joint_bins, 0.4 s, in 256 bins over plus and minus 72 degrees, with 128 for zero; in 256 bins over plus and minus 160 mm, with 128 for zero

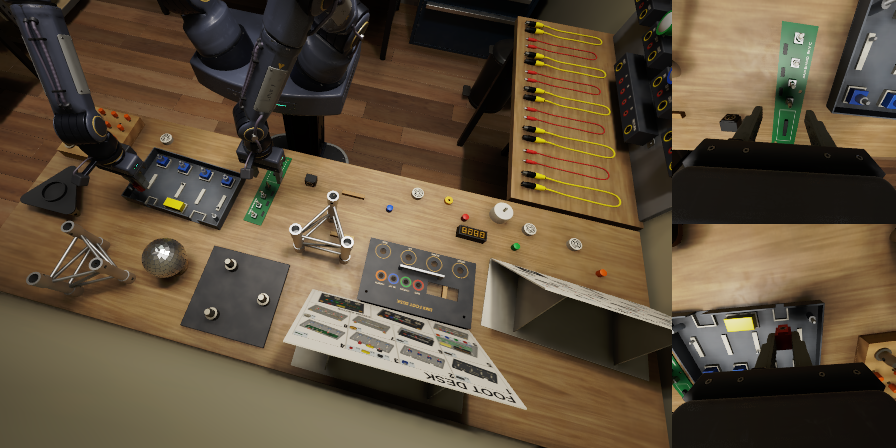R joints 8 48 2 94 -34 41 23, 500 -243 89, -1 0 -100, -6 -100 0, 21. L joints -17 49 0 116 -44 27 57, 381 82 81, 0 0 -100, -3 -100 0, 61. Torso joints 579. Base. Camera 806 370 858, -39 -7 -92, -26 97 3

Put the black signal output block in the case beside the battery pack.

128 134 128 122 128 128 128 0 136 117 112 149 111 111 128 142 127 128 128 128
